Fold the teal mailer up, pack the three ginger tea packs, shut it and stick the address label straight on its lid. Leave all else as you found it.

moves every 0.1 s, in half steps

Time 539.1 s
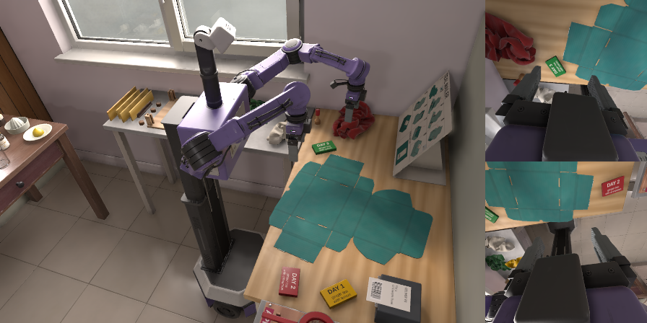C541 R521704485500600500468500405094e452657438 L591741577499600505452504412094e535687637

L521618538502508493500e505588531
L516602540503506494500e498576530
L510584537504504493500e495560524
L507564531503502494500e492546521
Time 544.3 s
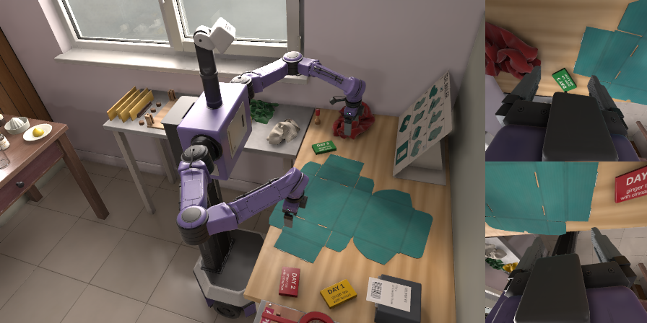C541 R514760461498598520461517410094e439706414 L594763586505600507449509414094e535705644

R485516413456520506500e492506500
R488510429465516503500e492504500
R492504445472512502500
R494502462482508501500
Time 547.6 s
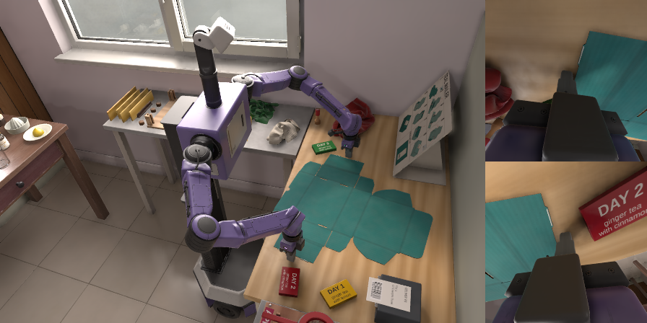C541 R510805445495600492448491415000e444717415 L594805583505600508449509415000e538720636

R508502517 L491502487
R509500516 L491500487
R508496514 L493498490
R507492510 L495494491
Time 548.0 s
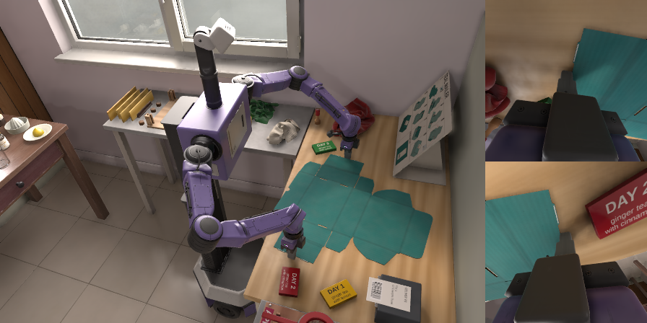C541 R511805447495600492448491415000e445718415 L592805581505600508449509415000e538721636

R504484507 L497484494
R504476507 L496476493
R505462512504500496500 L493462487494502503500
R509452516509500495500 L489454483491502505500
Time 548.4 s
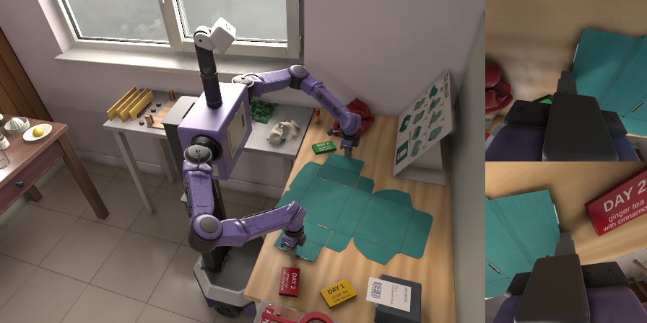C541 R511801448495600492448490415000e445717415 L592801581505600508449509415000e538719637

R515446522512500492500 L485448475487502507500
R516448526514500492500 L483448473486500508500
R519452532512500492500 L480454467
R521458538 L477458461491500505500e503492497
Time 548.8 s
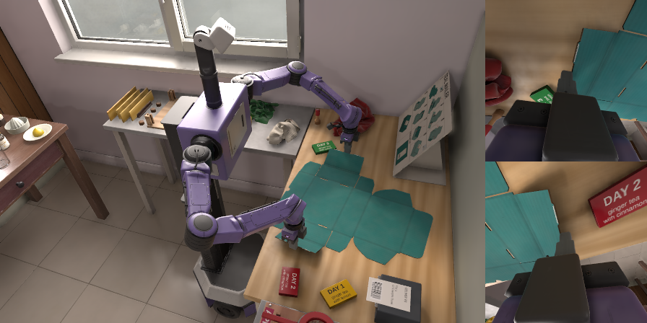C541 R513792451499600498448498415000e443714414 L590792578501600502448502414000e538715639

R525464542 L475466458e506492492
R523472536 L480474461e503496494
R507492496500500500500 L506494495500502500500e503502494
R489512453499500501500 L539512530501500499500
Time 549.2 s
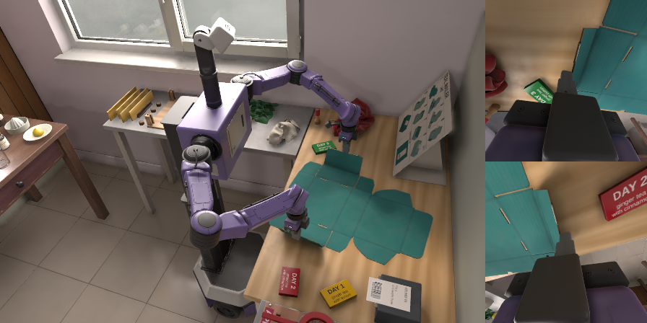C541 R516787456500600499448499415000e446713415 L587787572501600501448501415000e538714638

R489520436497500503500e466508496 L551520537504500499500
R507514449497500503500 L548514513503500497500
R546508473494500503500 L543508470504502496500
R583506486494500503500 L549508435504500496500
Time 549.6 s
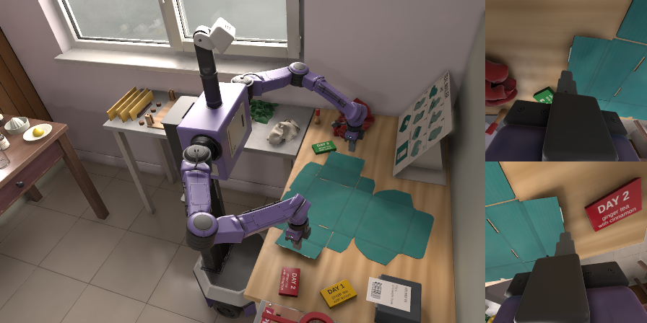C541 R517790447498600497448497415000e445714415 L596789576502600503448503415000e540716634

R611506495494498503500 L556508404506500497500
R622508499494500503500e611510534 L558508392506500497500e533516368
R616510501494500503500e606514540 L552508394504500496500e520520372
R597516505e592518543 L539516409503500494500
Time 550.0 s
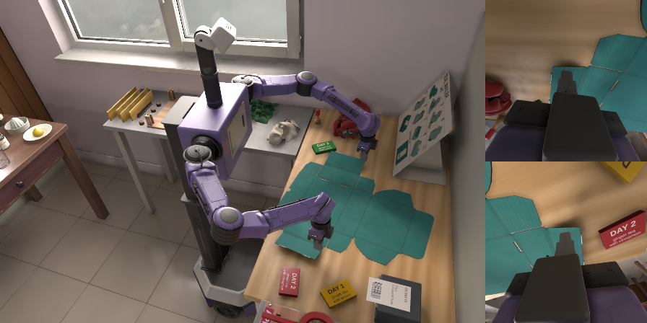C541 R538791446496600494448492415000e464715420 L606791558503600506448507415000e546718612

R569536512497500500500e568522538 L521536434
R543552517e548528531 L506552454
R522546515 L498546474501500499500
R510524507 L498524489
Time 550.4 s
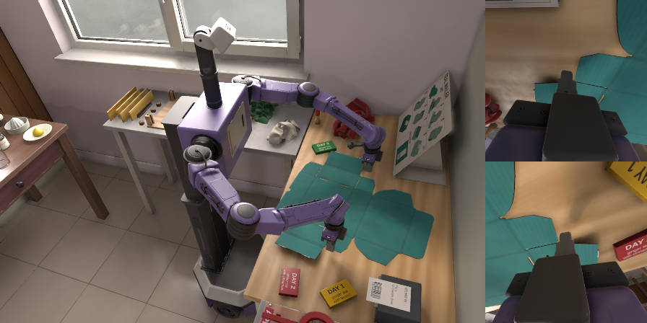C541 R547799448495600493448491415000e474720426 L608799548504600507448508415000e546723599

R501506501
hold
hold
hold
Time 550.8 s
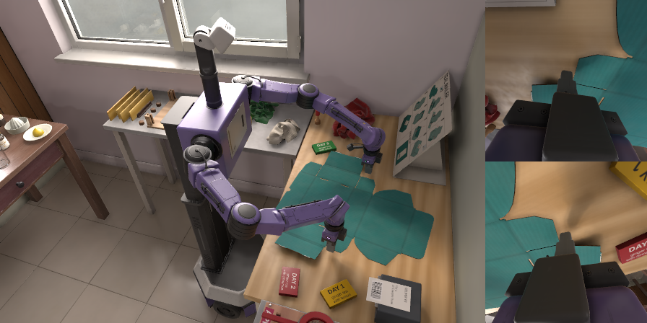C541 R547799448496600493448491415000e474720426 L608799548504600508448509415000e545723598

hold
R504516499 L503516497
R507530496 L503532494
R507536499500498500500 L502536493
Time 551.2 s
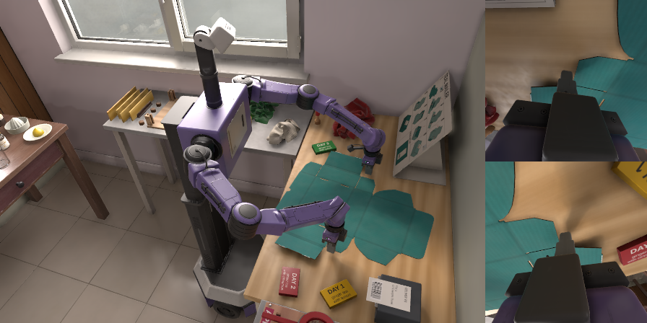C541 R548802448496600493448491415000e475721427 L608802548504600508448509415000e545724596

R506526500 L500526494
R505512506 L496514493
R505504509 L493504493
R505502512 L493502490
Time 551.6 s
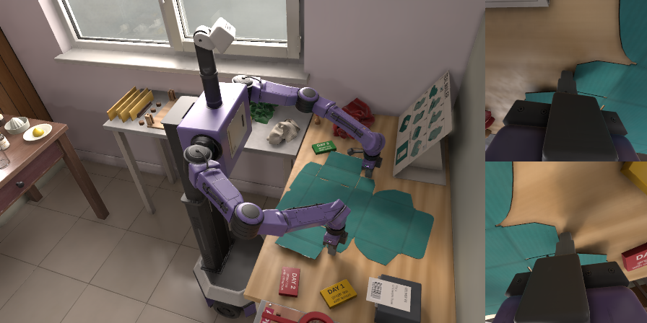C541 R549805449496600492449491415000e476722428 L608805547505600508448509415000e544726594

R507500510 L493502490
R505498509 L496498490
R505492506 L495494491
R504484504 L495486491
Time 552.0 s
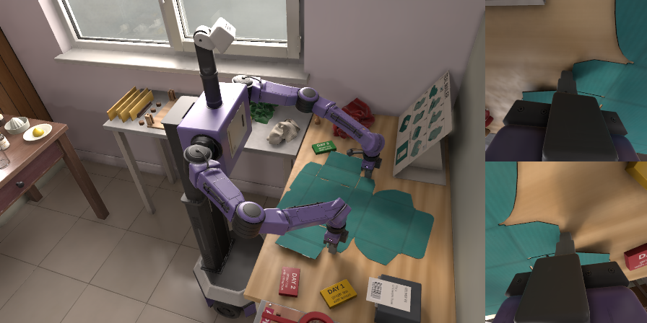C541 R550805450495600492449491415000e477722429 L608805546505600508448509415000e544725594

R504474507e497494497 L495476491
R505460512506500497500e495492494 L492462488494500503500
R509450519509500495500 L489450483491500505500
R515444525512500492500 L484444474486500508500
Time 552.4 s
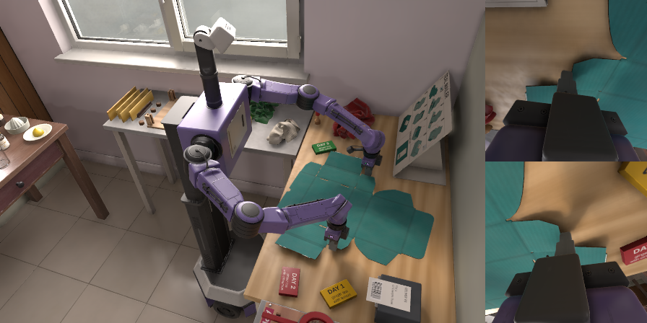C541 R550799451496600494448492415000e476720428 L607799545504600507449508415000e545722596

R517446530513500491500 L481446468486500508500e505482517
R521450538 L477452461487500507500e504488510
R521462535507500496500 L479462462
R507486510 L495488488
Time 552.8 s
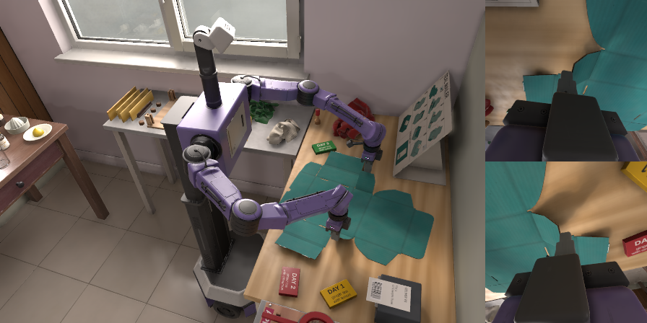C541 R553789456500600499448499414000e477717428 L604789540501600501449501414000e546719598

R488516478 L513516520
R476540457 L527540541
R476550457503500500500e469524485 L527550541499500501500
R481560471504500499500e476534492 L516562529497500503500
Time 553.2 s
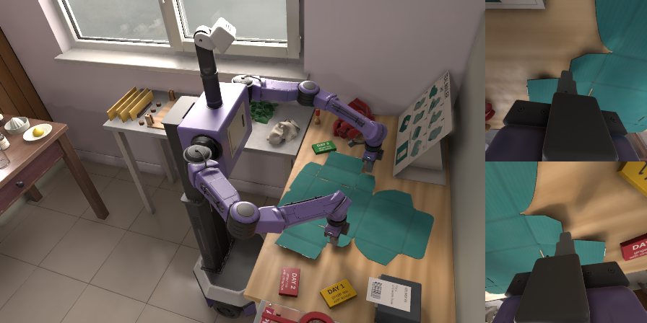C541 R551794451500600500448500414000e473718425 L607794545500600500448500414000e546721599

R488566484506500497500e485534498 L508564517494500503500
R495548494504500496500 L503550506494500503500
R500524497
hold
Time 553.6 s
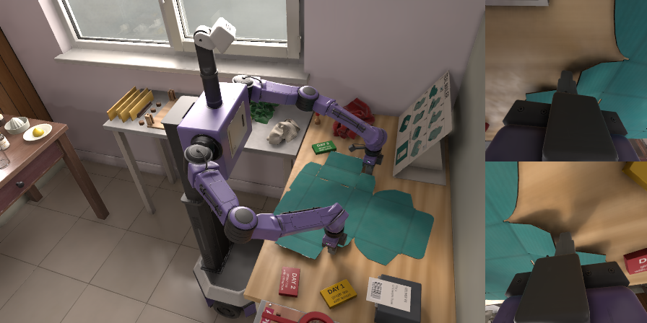C541 R549803449502600503448503414000e471723425 L608803547498600497448496414000e545726597

L499498501
hold
hold
R505492509506500497500 L496492490496500504500
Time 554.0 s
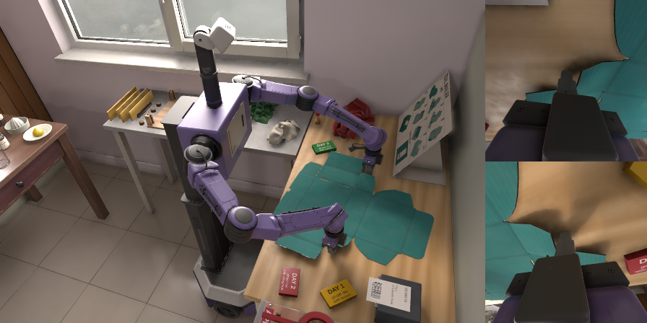C541 R549803449502600503448503414000e471723425 L608803547498600497448497414000e545726597

R512484516510500493500 L491484481491500505500
R513476520513500491500 L488474478487500507500
R512470519513500491500 L487468480486500508500
R516458529519500488500 L483458473481500512500
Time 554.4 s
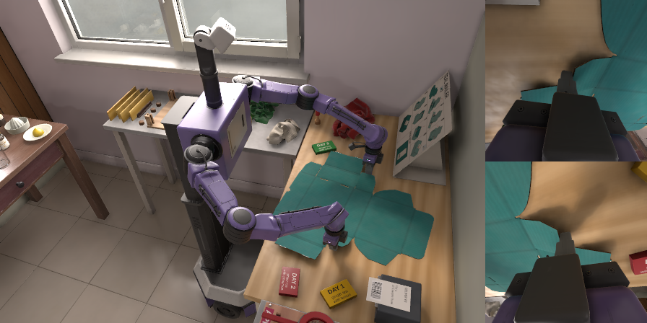C541 R551800451506599509449511415000e470722424 L607799544495599491449489415000e545724599

R525448542525500485500 L475450458474500516500e502498514
R532448555529500484500 L466450446471500519500
R537456564529500484500 L461458438473500517500
R540468566522500488500e515510510 L461470435480500513500
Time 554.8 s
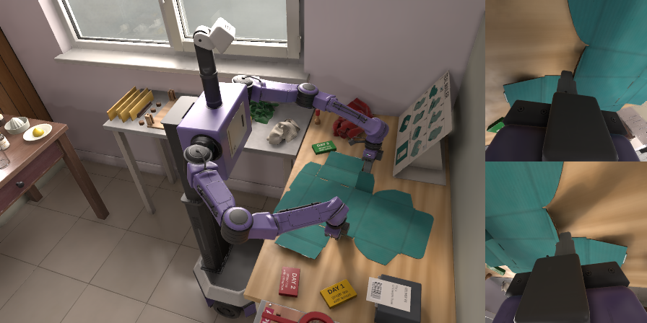C541 R556791460515596525450529418000e469721423 L601791535485596475451471418000e545724601

R541480568514500492500e529514519 L460480434486500508500
R540498566509500495500 L459498432491500505500
R540514566 L460512434
R538530561504500496500 L462530439496500504500
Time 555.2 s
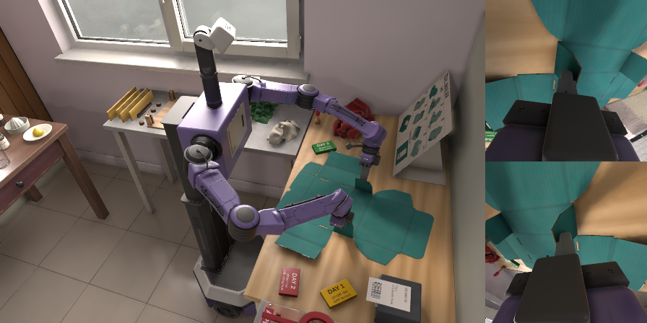C541 R563789472519593532452537421000e475723428 L594789523481593469452463420000e545724598

R535542555504500496500 L466542446
R528554545504500496500e527534532 L472554455494500503500e488534467
R521560535504500496500 L477560464494500503500e486538467
R512550522 L487550477
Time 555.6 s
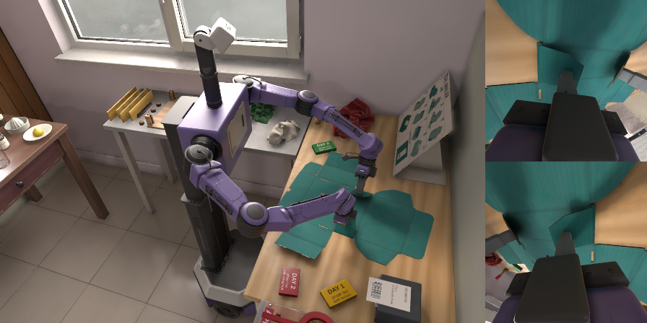C541 R569798480520592534453540421000e481728434 L589798515479592466453460421000e543729592

R504528507501500499500 L495528491
R492478486499500501500 L508478514501500499500
R476436462496500504500 L523436539504500496500
R460420434493500504500e455456452 L543420569507500496500
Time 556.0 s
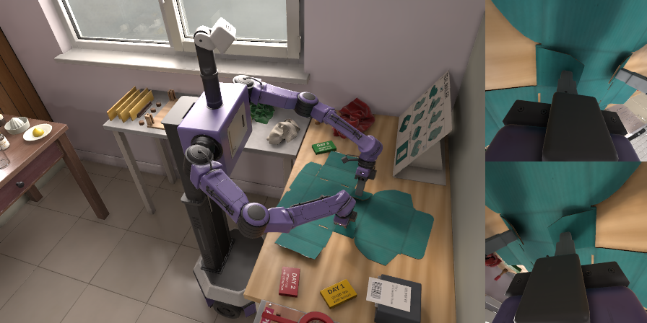C541 R568797479520592534452539421000e480727433 L590797516480592466453461421000e544728593

R443434416491500505500e442462447 L549434588509500495500e514466553
R432460410484500509500e442468456 L549460599516500491500e511472553
R428478420478500515500e452468463 L536480597523500487500e505480555
R421492451474500516500e461472473 L507492592527500485500
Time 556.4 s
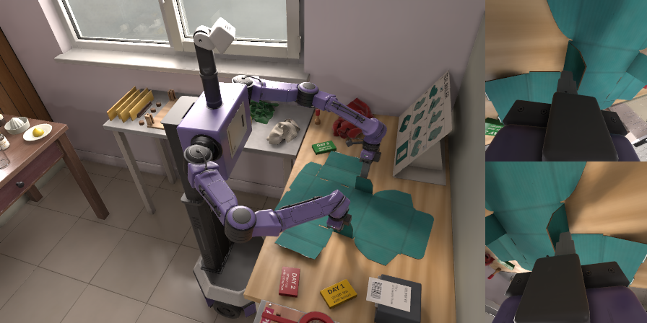C541 R557788465516595526451530418000e470721424 L598788532485595474451470418000e546723603

R413498483477500516500e461474476 L474500584525500485500
R398504516478500515500e461482479 L441504583520500487500
R386504533481500512500e455486479 L418506585517502489500
R378508542483500511500e455492481 L405508589517500492500
